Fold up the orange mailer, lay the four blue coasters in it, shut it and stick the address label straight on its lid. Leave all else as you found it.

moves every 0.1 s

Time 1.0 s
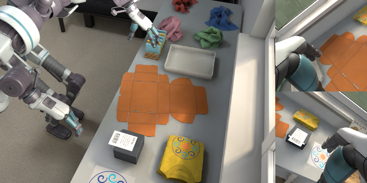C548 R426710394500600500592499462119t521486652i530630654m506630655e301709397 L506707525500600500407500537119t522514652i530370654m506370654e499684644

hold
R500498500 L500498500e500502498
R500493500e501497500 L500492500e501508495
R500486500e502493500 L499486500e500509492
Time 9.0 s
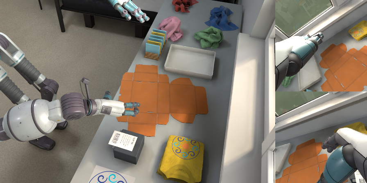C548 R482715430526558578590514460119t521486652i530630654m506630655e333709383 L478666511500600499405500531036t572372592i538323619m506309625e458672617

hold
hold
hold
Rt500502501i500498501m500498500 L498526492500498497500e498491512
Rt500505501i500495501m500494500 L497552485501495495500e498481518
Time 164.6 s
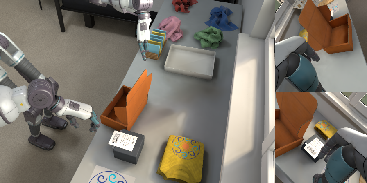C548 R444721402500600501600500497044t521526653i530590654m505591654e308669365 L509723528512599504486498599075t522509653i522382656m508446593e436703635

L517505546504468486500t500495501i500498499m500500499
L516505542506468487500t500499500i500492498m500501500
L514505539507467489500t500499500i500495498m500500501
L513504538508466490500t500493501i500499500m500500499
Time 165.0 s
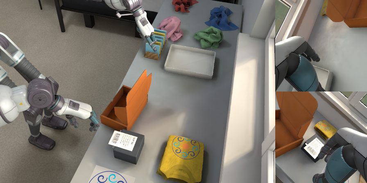C548 R444721402500600501600500497044t521526653i530590654m505591654e308669365 L516725547524595520442497582071t522505653i522382656m508446593e428703647

L512505538508466491500t499500500i500495499m500499500
L512507537509466491500t499501500i499496498
L511515533509469492500t500497500i500499500m500500499
L509526527507474494500t500488501i500508501m500501496e499511491
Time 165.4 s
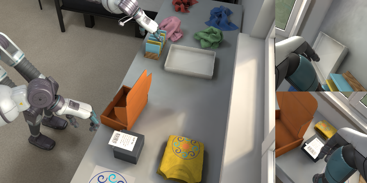C548 R444721402500600500600500497044t521526653i530590654m505591654e308669365 L521728563520589541411499546069t521503654i521382656m508445593e427706646

L505524517505484496500t500483502i500512502
L502512508503493498500t500505499i500494498m500500502
hold
Li500490497
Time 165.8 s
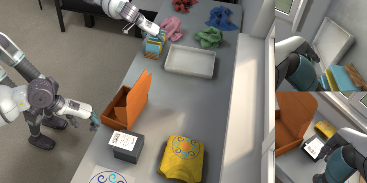C548 R444721402500600500600500497044t521526653i530590654m505591654e308669365 L523734568516587547405500532065t521499654i521382656m508446592e427708644

hold
Lt500502500
hold
L501501500
hold
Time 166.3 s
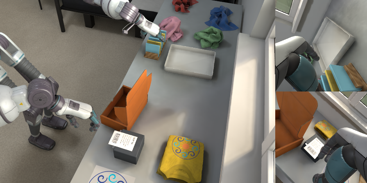C548 R444721402500600501600500497044t521526653i530590654m505591654e308669365 L523734568516587547405500532072t521505653i522379654m508446593e427708644

L500501500
hold
hold
L500512501
L499523502
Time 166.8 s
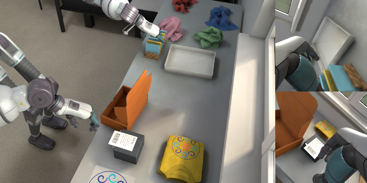C548 R444721402500600501600500497044t521526653i530590654m505591654e308669365 L523738568516587547405500532072t521504653i522379654m508446593e426709644

L499529502
L500526502500499500500
L500523501
L500518500
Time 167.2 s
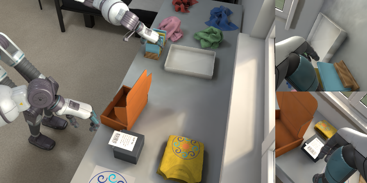C548 R444721402500600501600500497044t521526653i530590654m505591654e308669365 L522748569515587547405500531072t521504653i522379654m508446593e423712644

L499511500
L500504500
hold
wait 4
L500499500
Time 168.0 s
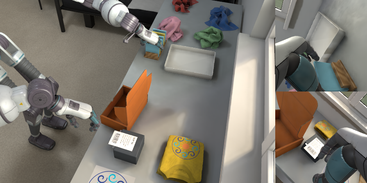C548 R444721402500600501600500497044t521526653i530590654m505591654e308669365 L522750569516587547405500531072t521504653i522379654m508446593e422713644

hold
hold
hold
L500504500t500497500i500505500
L500507500t500496500i500506500
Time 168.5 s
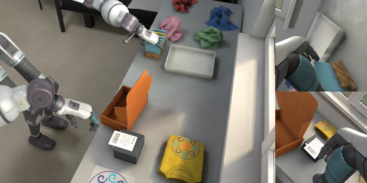C548 R444721402500600501600500497044t521526653i530590654m505591654e308669365 L522751569516587547405500531069t521503653i522382654m508446593e422714644

L499506500t500496500i500506500
Lt500496500i500506500
Lt500496500i500506500
Lt500496500i500506500
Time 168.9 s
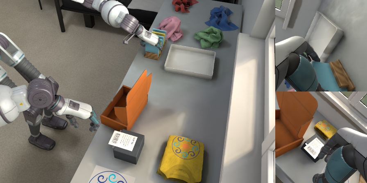C548 R444721402500600501600500497044t521526653i530590654m505591654e308669365 L522751569516587547405500531060t522498654i522389654m508446593e422714643

Lt500496500i500501500
Lt500497500i500504500m500500499
Lt500491501i501511501m500500496
L500499500t500485500i501518500
L500494500t500484500i501518500m500500496
L500488500t500482500m500500496
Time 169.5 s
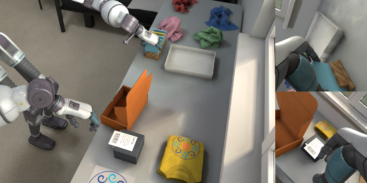C548 R444721402500600501600500497044t521526653i530590654m505591654e308669365 L522751569516587547405500531058t522497653i521392655m508446589e422714644

L501480500m500500496e506491503
L501473500i502518500m500500496
L501466501m500500496
L500462500
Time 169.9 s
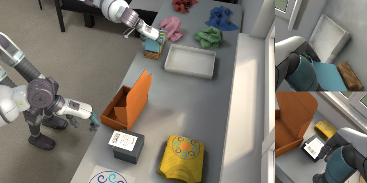C548 R444721402500600501600500497044t521526653i530590654m505591654e308669365 L522740569516587547405500531057t521497653i522392655m509445584e425710644

L500459500m500500496
L500462500
L500475500
Lt501482500m500499498
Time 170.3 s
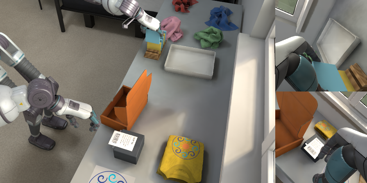C548 R444721402500600501600500497044t521526653i530590654m505591654e308669365 L522725569516587547405500531057t521497653i522392655m509445580e428706644

hold
hold
L495499483496516504500t501484501i501516500e498494509
L489498466492531508500t501486501i500515500e496491514
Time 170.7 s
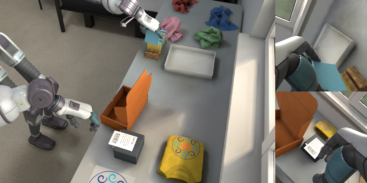C548 R444721402500600501600500497044t521526653i530590654m505591654e308669365 L521725564519589542411498545058t521497653i522392655m509444579e428705645

L486496459490538509500t501487501i500513500e496491513
L487497458489538509500t501488500e499493508
L487499458489539509500i501511500e503495501
L486501457491539509500t500489500
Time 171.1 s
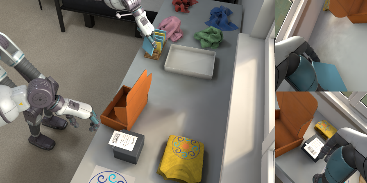C548 R444721402500600501600500497044t521526653i530590654m505591654e308669365 L515725545524596518448497586058t522497653i521392655m509444579e428702648

L485502455493540508500
L483503453494540507500i501510500
L480506449496540506500t500490501
L478507445498538505500
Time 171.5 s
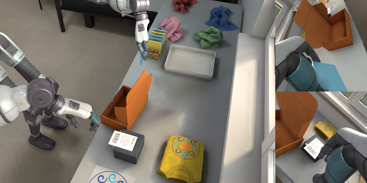C548 R444721402500600500600500497044t521526653i530590654m505591654e309669365 L508727524520598499503500600059t522497653i521392655m509444579e435703638

L476506441499531503500
L476505438499524502500
L475504437499516501500
L475502437499510500500
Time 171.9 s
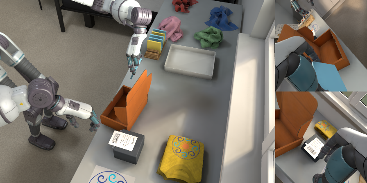C548 R444721402500600500600500497044t521526653i530590654m505591654e309669365 L497729498516598493534501594059t522497653i521392655m509444579e443706617

L475501437499507499500
L476502437499506499500
L475506437499505500500
L476511441499505499500
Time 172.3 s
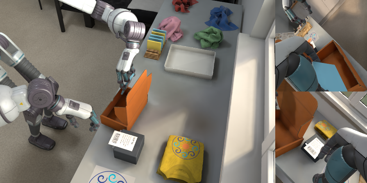C548 R444721402500600500600500497044t521526653i530590654m505591654e309669365 L487731472516598491542502591059t522497653i521392655m509444579e446709596

L478520453
L480530468500502499500
L485536483e491514492
L489536492
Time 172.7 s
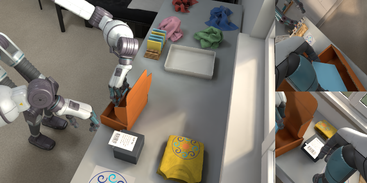C548 R444721402500600501600500497044t521526653i530590654m505591654e308669365 L479744459517598491545501589059t522497653i521392655m509444579e444714585

L494532498499500500500
L497525499
L502516499
L504511498499500499500
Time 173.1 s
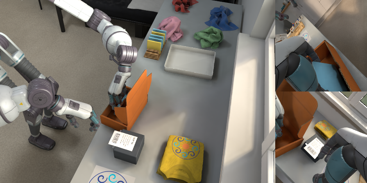C548 R444721402500600500600500497044t521526653i530590654m505591654e308669365 L479753458517598490545502589059t522497653i521392655m509444579e440718585

L511508495499500497500
L515509492499499496500
L516513492498499496500
L515516492498500496500
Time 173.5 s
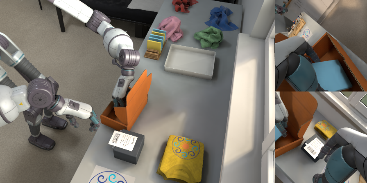C548 R444721402500600500600500497044t521526653i530590654m505591654e308669365 L485758455522597488544501590059t521497653i521392655m509444579e440719583

L512517494498500496500
L510516495498499496500
L507516497499499496500
L505514497499500496500
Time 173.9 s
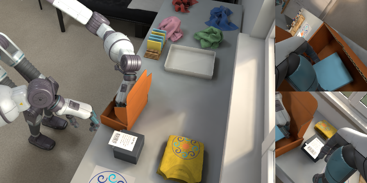C548 R444721402500600500600500497044t521526653i530590654m505591654e308669365 L489765453527595487544500590059t521497653i521392655m509444579e439720581

L503513498499500497500
L502511499499500498500
L500506499
hold
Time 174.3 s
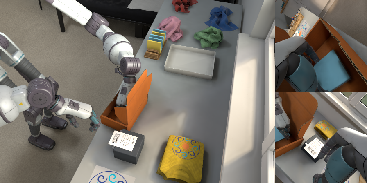C548 R444721402500600500600500497044t521526653i530590654m505591654e308669365 L490768453529595486544500590059t521498653i521392655m509444579e437722580

L500502500
hold
Lt500492500i501507500
L501502501t500497500i500502500
L501502502t500501500i500499500
hold
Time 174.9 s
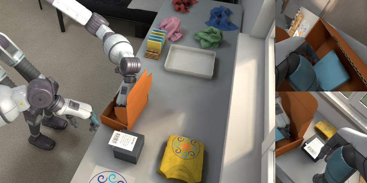C548 R444721402500600501600500497044t521526653i530590654m505591654e308669365 L490768453529595485544500590061t521499653i521391654m509444579e437722581

Lt500501500
Lt501501500i501499500
L500501500t501503500i500497500
L500497500t501508500i500490500m500501504
L500490500t501510500i501487500m500500507
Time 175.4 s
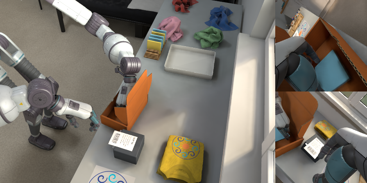C548 R444721402500600501600500497044t521526653i530590654m505591654e308669365 L490768453529595485544500590066t521503653i521387654m509445579e437722581

L501474500t501506500m500500507
L501460501t500501500i500497500m500500508
L501453506t500497500i500501500m500500507
L503455515500499500500t500497500m500501506
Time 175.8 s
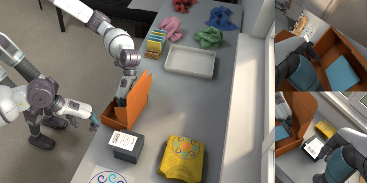C548 R444721402500600501600500497044t521526653i530590654m505591654e308669365 L490753454529594485544500590076t522507653i521378654m509445590e441717582

L507464534500497501500i500501500
L511474551501496501500e504489543
L514480562501496502500e501489551
L514482564500496502500
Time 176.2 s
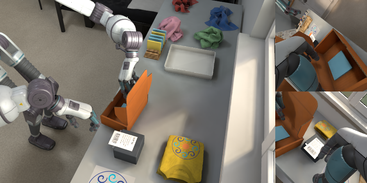C548 R444721402500600501600500497044t521526653i530590654m505591654e308669365 L494740473530595487539500592073t522505653i521379654m509446593e443713598

L513484564500496502500
L514484563501495502500
L515484563501494502500
L516485563501492502500
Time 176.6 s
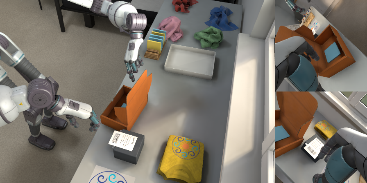C548 R444721402500600501600500497044t521526653i530590654m505591654e308669365 L500733499529595489533501594073t522505653i521379654m509446593e440709619

L517486563501487502500
L520488562501481502500
L523490561501474502500
L525492560501468501500
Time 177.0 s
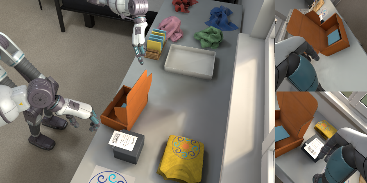C548 R444721402500600501600500497044t521526653i530590654m505591654e308669365 L508727526528596498507500600073t522505653i521379654m509446593e434704638

L526495559501464500500
L525499558502462498500
L523504557504461496500
L521508555506461494500
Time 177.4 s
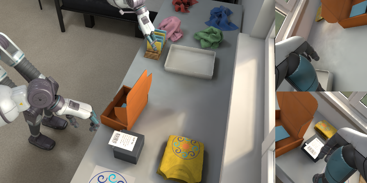C548 R444721402500600501600500497044t521526653i530590654m505591654e308669365 L519726552526595515454498589073t522505653i521379654m509446593e426701652

L520513554508461493500
L519515552509461492500e493505504
L519516552510462491500
L517516549510465491500
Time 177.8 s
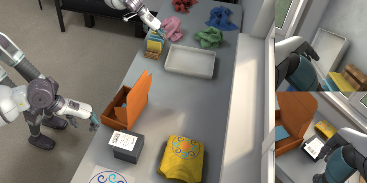C548 R444721402500600501600500497044t521526653i530590654m505591654e308669365 L527732575520590538413498550073t522505653i521379654m509446593e423702654

L511511530507477494500
L504504510
hold
hold
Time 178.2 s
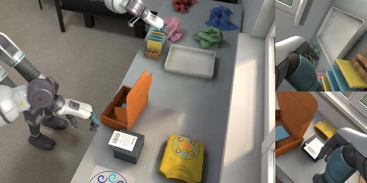C548 R444721402500600501600500497044t521526653i530590654m505591654e308669365 L529734584516587547405500531073t522505653i521379654m509446593e423705652

hold
hold
L500501500
L500501500
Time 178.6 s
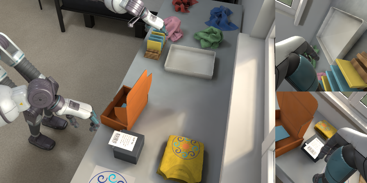C548 R444721402500600501600500497044t521526653i530590654m505591654e308669365 L529734584516587547405500532073t522505653i521379654m509446593e423705652

hold
hold
L498512500t500499500i500501500
L497524501500501500500
L496530501
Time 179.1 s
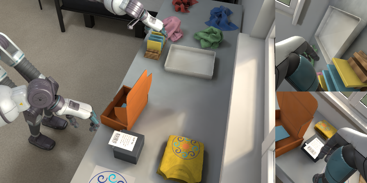C548 R444721402500600501600500497044t521526653i530590654m505591654e308669365 L529739584516587547405500532071t522505653i521380654m509446593e421706652

L497526501
L498523500
L498519500
L499511500
